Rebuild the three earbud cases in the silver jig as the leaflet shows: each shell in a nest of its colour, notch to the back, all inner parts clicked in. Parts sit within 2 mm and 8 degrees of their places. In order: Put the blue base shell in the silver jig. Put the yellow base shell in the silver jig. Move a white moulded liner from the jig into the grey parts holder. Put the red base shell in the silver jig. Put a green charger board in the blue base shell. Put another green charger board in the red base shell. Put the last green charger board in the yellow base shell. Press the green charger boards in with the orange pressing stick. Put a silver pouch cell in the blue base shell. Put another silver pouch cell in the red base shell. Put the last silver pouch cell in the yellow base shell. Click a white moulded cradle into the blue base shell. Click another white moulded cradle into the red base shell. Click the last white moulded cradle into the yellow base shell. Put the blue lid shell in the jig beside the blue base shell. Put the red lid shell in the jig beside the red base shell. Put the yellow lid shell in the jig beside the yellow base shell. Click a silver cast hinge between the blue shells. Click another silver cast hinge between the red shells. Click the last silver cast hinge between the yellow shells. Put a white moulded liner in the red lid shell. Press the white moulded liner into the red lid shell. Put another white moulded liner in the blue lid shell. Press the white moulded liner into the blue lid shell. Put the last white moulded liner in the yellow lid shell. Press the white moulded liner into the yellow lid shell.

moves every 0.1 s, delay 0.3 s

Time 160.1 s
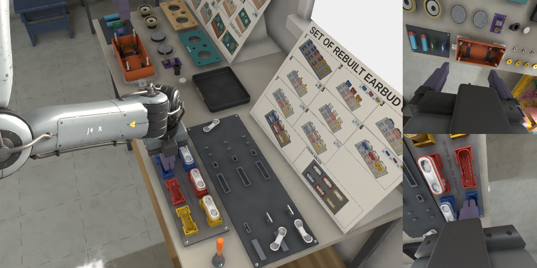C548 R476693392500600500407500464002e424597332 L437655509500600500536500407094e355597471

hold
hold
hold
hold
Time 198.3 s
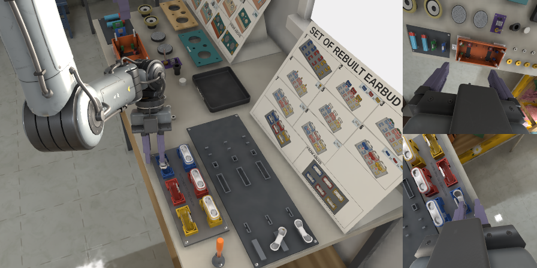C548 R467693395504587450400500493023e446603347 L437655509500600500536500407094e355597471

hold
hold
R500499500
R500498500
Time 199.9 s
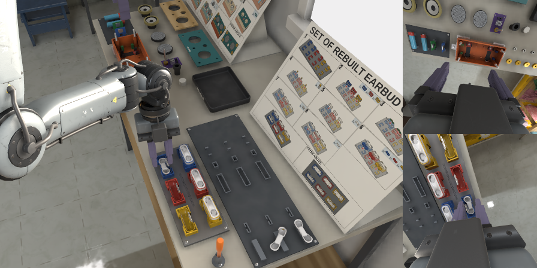C548 R473685387504597476403498475026e429597332 L437655509500600500536500407094e355597470

R500501500
hold
hold
hold
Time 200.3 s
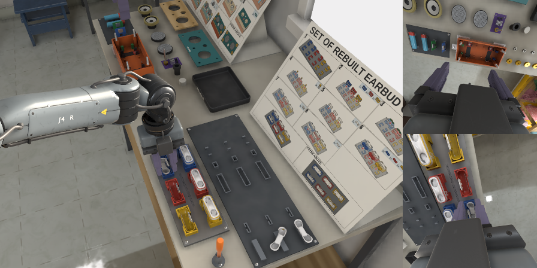C548 R475688385505599485405500469026e414596336 L437655509500600500536500407094e355597471

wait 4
R501505499499499500500
R501510499498499501500
R501510500
R500508501
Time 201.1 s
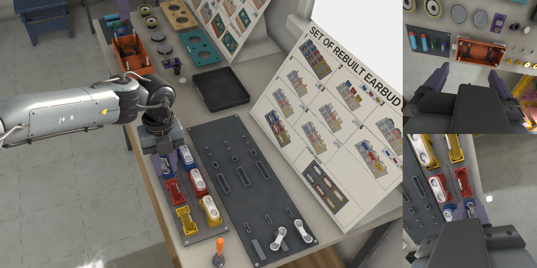C548 R475688385505599485405500469026e414596335 L437655509500600500536500407094e355597471

R499504500
hold
R500500500500500500488
hold
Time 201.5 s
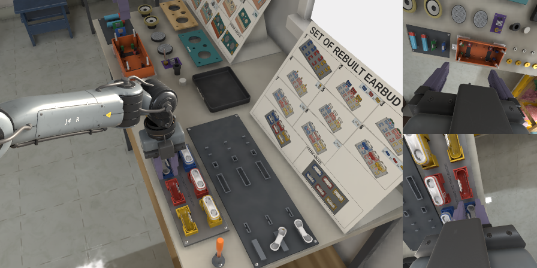C548 R475692385505598483405499469026e416597337 L437655509500600500536500407094e355597471

hold
hold
hold
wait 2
R500500500500500500496
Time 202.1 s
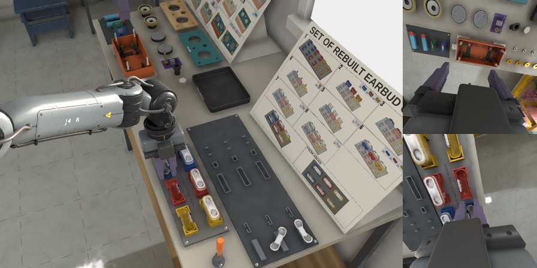C548 R475692385505599483405499469018e416597337 L437655509500600500536500407094e355597471

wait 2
R501500501501496500500
R501500502503493500500
R500501503506495501500
R498501503508498503500
R499500503508499503500
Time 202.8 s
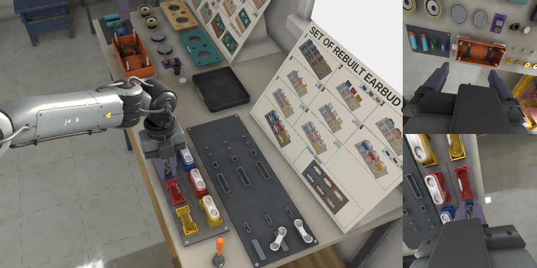C548 R476692385505599485406499465018e416597337 L437655509500600500536500407094e355597471

R499499501506500502500
R500498499504500502500
R499496499503500501500
R499494500
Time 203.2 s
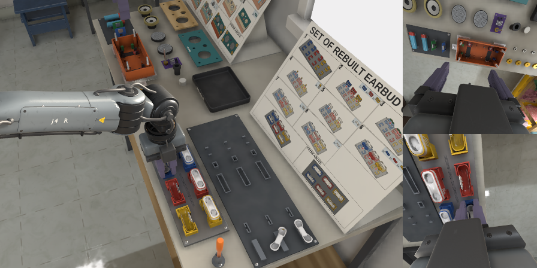C548 R475693386502600496408500462018e407597344 L437655509500600500536500407094e355597471

R500493498
R505491491
R508490482
R511493471
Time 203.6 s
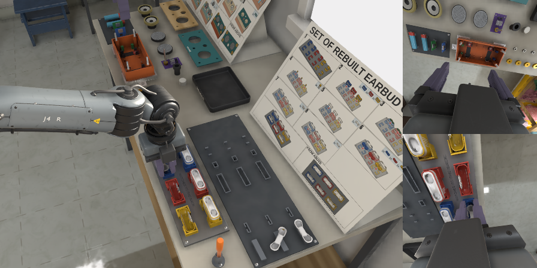C548 R475691386501600499408500462018e403596348 L437655509500600500536500407094e355597471

R513497464
R512502467e504504511
R510506475
R507511486499501500500
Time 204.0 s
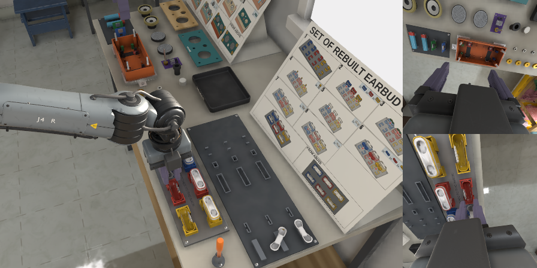C548 R479687376501600500408501462018e400596352 L437655509500600500536500407094e355597471

R502513495
R500509499
hold
hold
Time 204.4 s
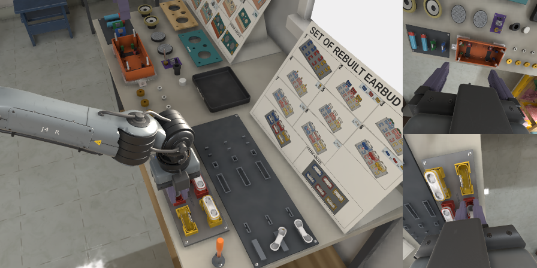C548 R483691367500600499407500462018e402598355 L437655509500600500536500407094e355597471

hold
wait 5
R500501500499499500500
R501502501498498499500
R501503501
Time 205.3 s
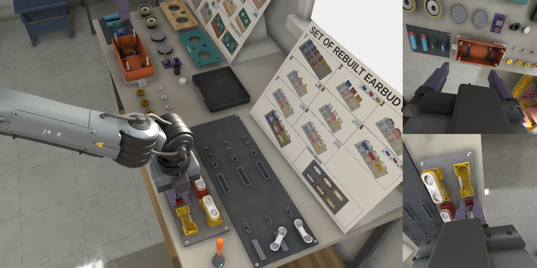C548 R483692367501600499407500462018e403598354 L437655509500600500536500407094e355597471

hold
R500502501
R500502500500500500510
R500501500500500500505
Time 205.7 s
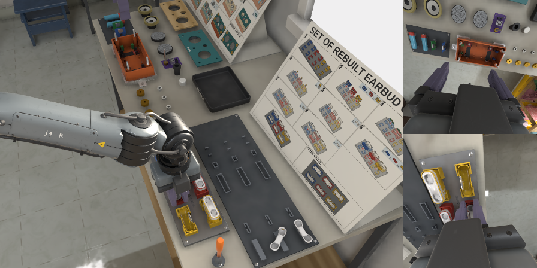C548 R483693367501600497408500461018e404597351 L437655509500600500536500407094e355597471

hold
hold
hold
hold
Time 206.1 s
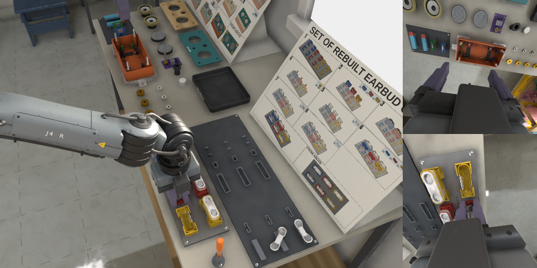C548 R483693367501600497408500461018e404598351 L437655509500600500536500407094e355597471

hold
hold
R500498500502502501500
R499496499503503501500
R494495499502502501500
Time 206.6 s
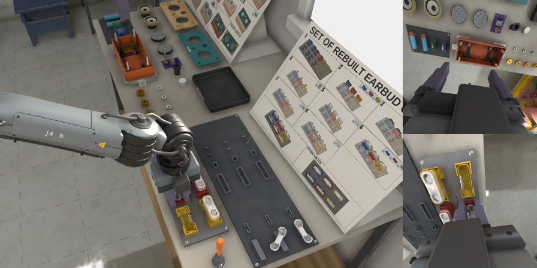C548 R483694367501600497408500461023e404598351 L437655509500600500536500407094e355597471

R488495498
R486497504
R487500510
R491503514
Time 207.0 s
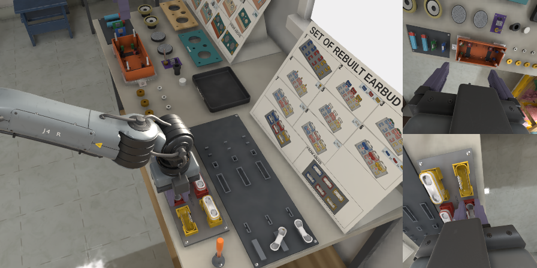C548 R482692367500600500407500463023e402598355 L437655509500600500536500407094e355597471

R495504512
R497505506
R499506501
R500507500
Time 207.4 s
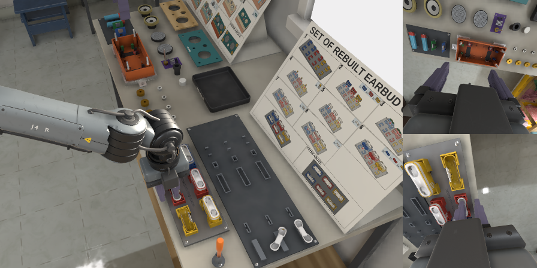C548 R477692370500600500407500464023e399596354 L437655509500600500536500407094e355597471

R500507500
R499507500
hold
hold
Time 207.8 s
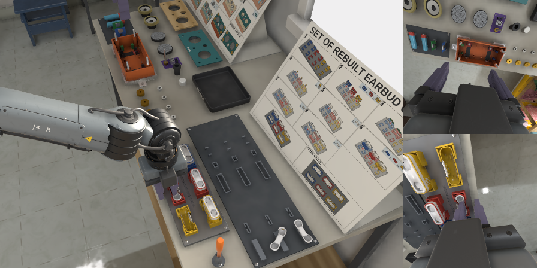C548 R476694372500600500407500463022e399596353 L437655509500600500536500407094e355597471

R499501500
R501494500e500500498
R505483499500495500500
R512474495500489500506
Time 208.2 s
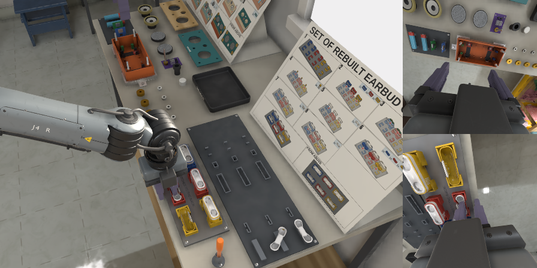C548 R476694372501600500407501463022e399596353 L437655509500600500536500407094e355597471

R523478492501479499500
R533485489501469499500
R536492487501465499500
R537497487501465498500
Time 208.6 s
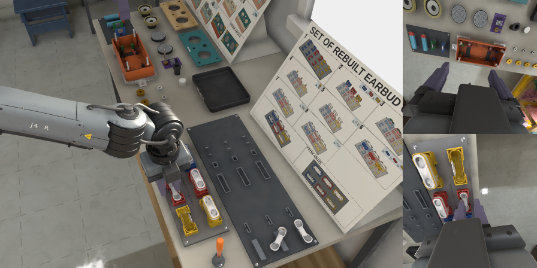C548 R478687371500600500410501456023e399596353 L437655509500600500536500407094e355597471

R536500487501465498500e541509483
R536500486500465498500
R537500486500465497500
R536500487501465497500
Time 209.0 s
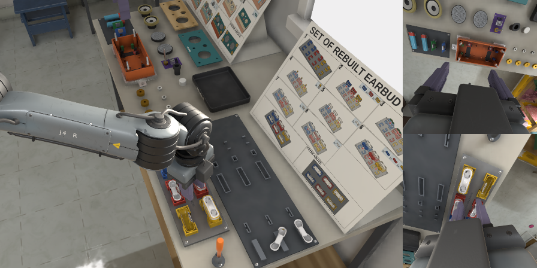C548 R494683366503600503443504418029e411601354 L437655509500600500536500407094e355597471

R536500487500465497500
R537500487500465497500
R536500487500466497500
R536499487499466496500
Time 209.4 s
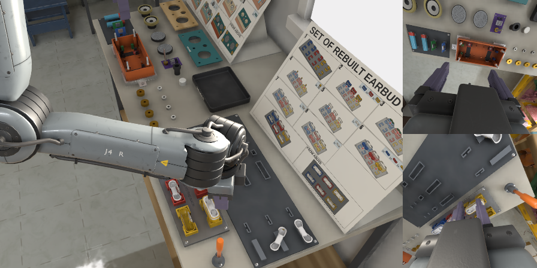C548 R510683360505600505495505400029e430602342 L437655509500600500536500407094e355597471

R536500487499465496500
R535501488499466496500
R531504489499471496500
R524508491499476497500
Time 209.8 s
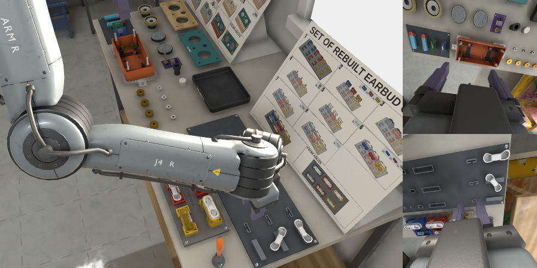C548 R526683354506600507547503412029e449596332 L437655509500600500536500407094e355597471

R515512495500485498500
R508513497500493499500
R502509499500497499500
hold
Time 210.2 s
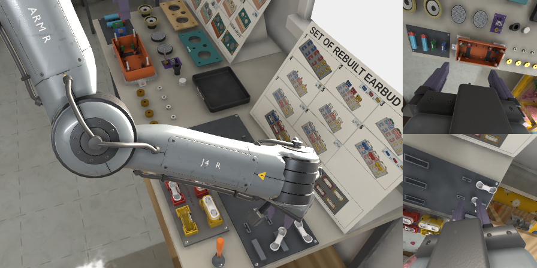C548 R540685350508599509581499442029e464590329 L437655509500600500536500407094e355597471

hold
R500500500
R500501500
R500505501498500499500
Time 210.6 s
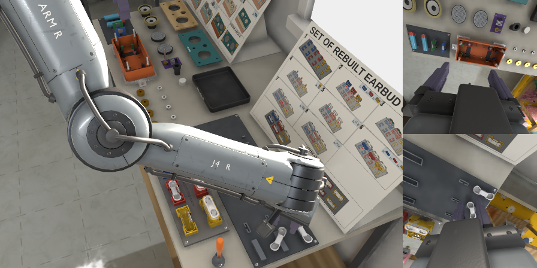C548 R542689349508599510585498448029e467590330 L437655509500600500536500407094e355597471

R500510501497500498500
R499511501498500498500
R500509499
R501505499
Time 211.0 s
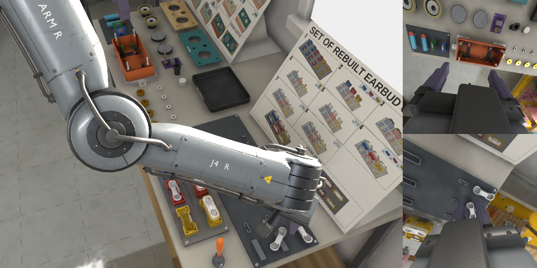C548 R542690349509599508585496448029e467590331 L437655509500600500536500407094e355597471

hold
hold
R499500500500500500486
hold
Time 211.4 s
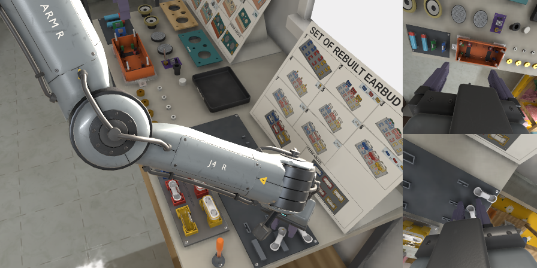C548 R542694349511599507585494448029e467591332 L437655509500600500536500407094e355597471

hold
hold
hold
hold
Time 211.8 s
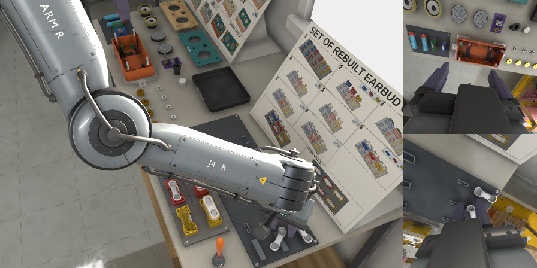C548 R542694349511599507585495448029e467591332 L437655509500600500536500407094e355597471

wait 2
R498487502500503500500
R493476505501508501500
R481477510502517502500
R470483516502527503500
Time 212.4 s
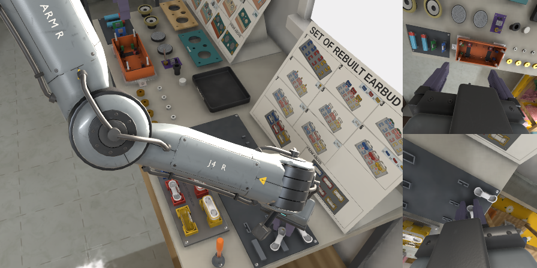C548 R542694349511599507585494448018e467591332 L437655509500600500536500407094e355597471

R464492520502532504500e462517513
R464498520502534504500
R465500520502534504500
R465500519502534504500
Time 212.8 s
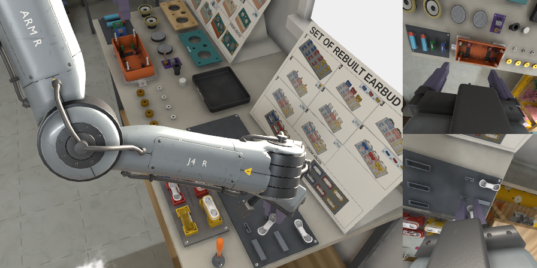C548 R534684353510599506569497428018e456593329 L437655509500600500536500407094e355597471

R465501520501534503500
R465501520501533503500
R465501520501533503500
R465501519501533503500
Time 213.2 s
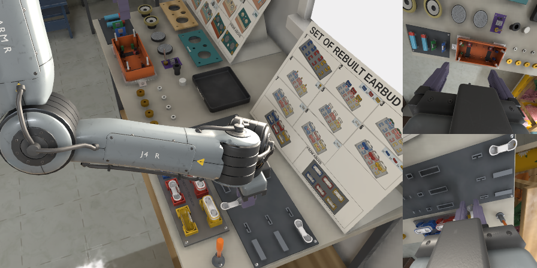C548 R519683362507600505524503403018e439600339 L437655509500600500536500407094e355597471

R465500519500533503500
R465500520500533502500
R465500520500533502500
R465500519500533502500
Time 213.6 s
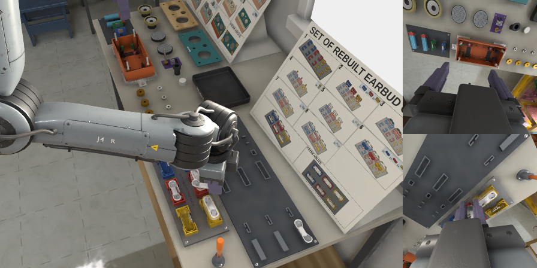C548 R503683370505600503472504404018e421603350 L437655509500600500536500407094e355597471

R467501519499533502500
R469504518499531501500
R475509513500523501500
R482514508500516501500
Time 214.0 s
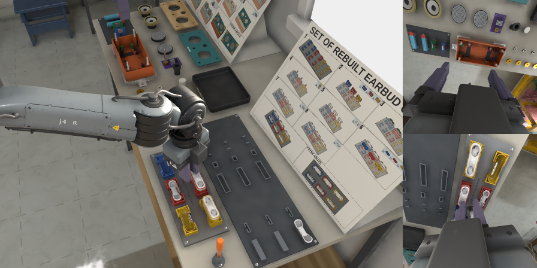C548 R487683379502600501428502431018e406599354 L437655509500600500536500407094e355597471

R491517506500509500500e504500495
R498516502
R501510500500500500500
hold
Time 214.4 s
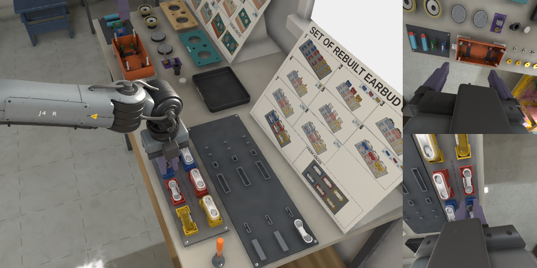C548 R476687385500600500408500462018e400596352 L437655509500600500536500407094e355597471

hold
hold
hold
hold
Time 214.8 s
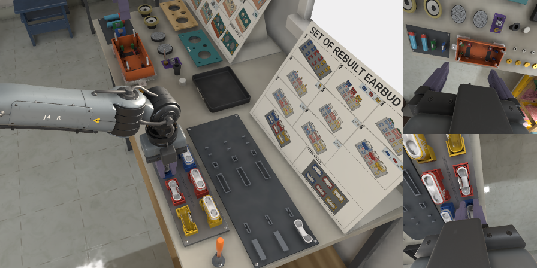C548 R475692386500600500407500464018e402597351 L437655509500600500536500407094e355597471

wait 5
R500501500499501500500
R500503499
R501504499
R501504500
